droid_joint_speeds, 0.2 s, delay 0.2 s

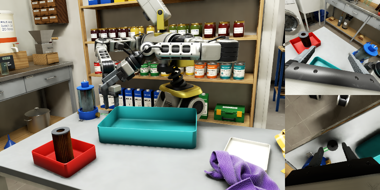R joints 92 -4 -107 77 -84 74 -125, 410 87 37, -1 0 -100, -43 91 0, 60. L joints 84 86 -82 124 67 -39 -152, 495 295 218, 79 -30 -54, -35 -94 0, 109. Torso joints 368. Base. Camera 759 1150 421, -43 -86 -28, -89 46 -5

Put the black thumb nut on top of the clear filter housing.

[-0.06, -0.02, -0.04, -0.05, -0.04, -0.05, -0.02, 0.46, 0.00, 0.00, 0.00, 0.00, 0.00, 0.00, 0.00, 0.01, 0.000, 0.000, 0.000, 0.00]
